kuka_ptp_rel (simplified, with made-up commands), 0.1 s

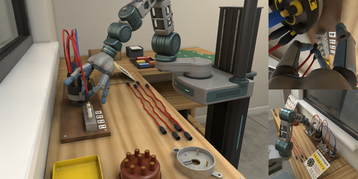R joints 23 -54 12 119 7 10 -90, 651 149 968, 59 21 -78, -43 90 -8, 8, tips 0 -12 155, 98 0 155, 0 14 157, -98 0 155. Torso joints 573. Base. Camera 755 963 1283, -32 -88 -36, -94 34 -2

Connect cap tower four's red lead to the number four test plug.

PTP_REL {A1 0.06, A2 -0.01, A3 -0.05, A4 -0.02, A5 -0.11, A6 -0.08, A7 -0.06}
GRIP(0.4)
SET_thumb({thumb_x 0.0, thumb_y -10.5, thumb_z 7.5})
SET_index({index_x 9.1, index_y 0.0, index_z -5.0})
SET_middle({middle_x 0.0, middle_y 14.6, middle_z 13.5})
SET_ring({ring_x -7.6, ring_y 0.0, ring_z -4.5})
